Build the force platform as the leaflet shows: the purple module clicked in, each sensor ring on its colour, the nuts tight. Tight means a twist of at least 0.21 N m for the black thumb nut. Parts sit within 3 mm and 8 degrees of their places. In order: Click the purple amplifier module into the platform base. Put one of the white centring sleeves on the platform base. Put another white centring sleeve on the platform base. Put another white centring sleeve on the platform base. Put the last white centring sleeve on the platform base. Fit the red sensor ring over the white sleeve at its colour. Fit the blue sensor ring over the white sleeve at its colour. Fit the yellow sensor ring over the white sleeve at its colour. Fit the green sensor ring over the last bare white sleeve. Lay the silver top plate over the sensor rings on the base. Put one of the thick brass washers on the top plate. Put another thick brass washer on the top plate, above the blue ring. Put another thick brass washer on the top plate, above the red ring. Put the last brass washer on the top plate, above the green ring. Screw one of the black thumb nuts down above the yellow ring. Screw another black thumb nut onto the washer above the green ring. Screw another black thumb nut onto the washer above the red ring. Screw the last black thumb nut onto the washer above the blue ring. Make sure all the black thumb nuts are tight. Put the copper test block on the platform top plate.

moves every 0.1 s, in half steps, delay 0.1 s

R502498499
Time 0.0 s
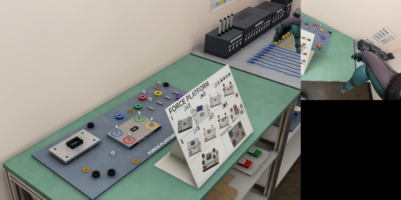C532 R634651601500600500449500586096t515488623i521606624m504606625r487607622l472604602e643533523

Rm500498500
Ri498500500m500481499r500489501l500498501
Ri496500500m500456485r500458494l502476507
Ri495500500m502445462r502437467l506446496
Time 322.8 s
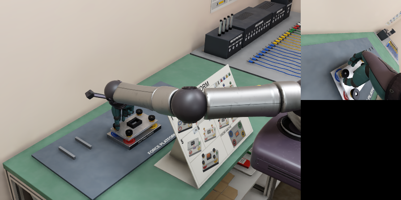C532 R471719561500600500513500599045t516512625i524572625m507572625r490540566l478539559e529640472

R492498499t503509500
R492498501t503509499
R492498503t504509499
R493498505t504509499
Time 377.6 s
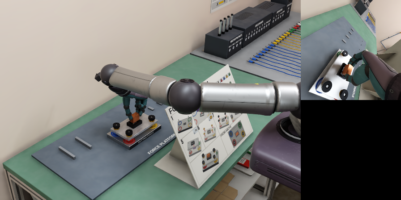C532 R486712565507599487565506576030t515524624i523570625m507570625r490542556l478542551e528642486

R504510499
R504510499
R504512499
R502512500
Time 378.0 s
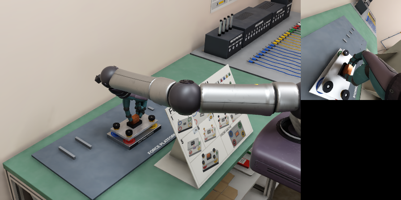C532 R486714565507599487565506576030t515524624i523570625m507570625r490542556l478542551e528643487

R502512500
hold
hold
hold
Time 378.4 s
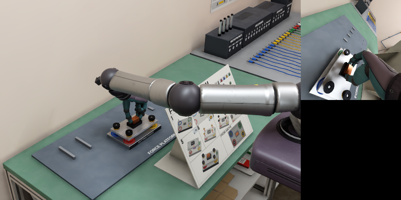C532 R486716565507599487565505576030t515524624i523570625m507570625r490542556l478542551e528644487

Rt501514497i500493499m499493498
Rt500499500i500499500m500499500
Rt500498500i500502500m500502500
Rt500497500i500505500m500504500
Rt500491500i500512500m500511500r500499502l500499501
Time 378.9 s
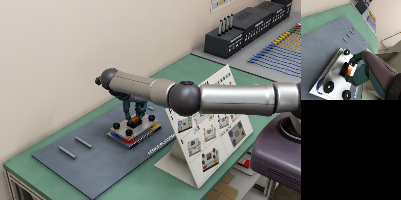C532 R486716565507599487565505576034t515521624i523570625m506570625r490542556l478542551e528644487

Rt500487499i500517500m500512500r500497503l501498505
Rt500490500i500516500m500508500r500499506l500499503
Rt500496500i500504500r500499504l501499506
Ri501498500r500500503l501499504
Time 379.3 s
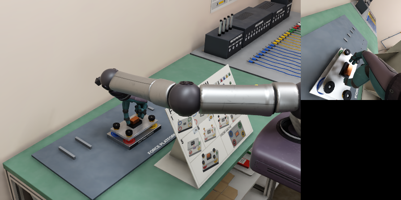C532 R486716565507599487565505576055t515512624i523583625m507581625r490540558l478540554e528644487

Ri501496500r500500502
Rr500500502l500500502
Rr500500502l500500502
R504488501r500500502
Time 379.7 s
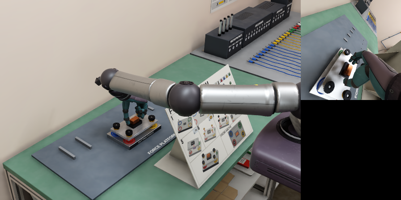C532 R486716565507599487565506576058t515510624i524583625m506582625r490540563l479539558e528644487

R504470501r500500502
R504442501
R504414499e501460494
R507396495e504450485
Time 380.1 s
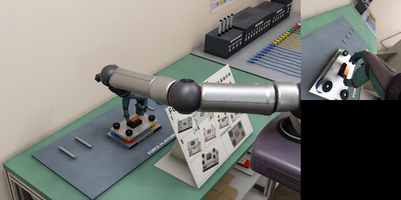C532 R486711565507599487565506576058t515510624i524583625m506582625r490540566l479539560e528642486

R517386490e507442475
R528398480e509444460
R539426472e509454450
R537456475e508472454
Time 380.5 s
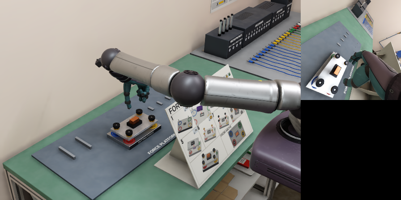C532 R488695563506599487565506576058t515510624i524583625m506582625r490540566l479539560e528633483

R526480482
hold
hold
hold
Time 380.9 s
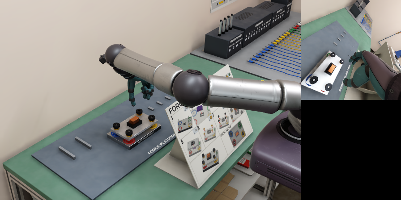C532 R491691560506599487565506576058t515510624i524583625m506582625r490540566l479539560e529629477

R504498499
hold
hold
hold
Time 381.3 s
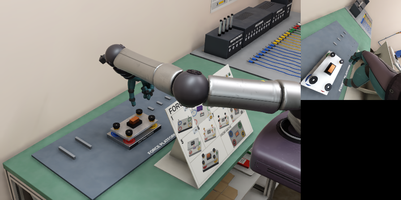C532 R492691560507599487565506576058t515510624i524583625m506582625r490540566l479539560e530629476

hold
hold
hold
hold
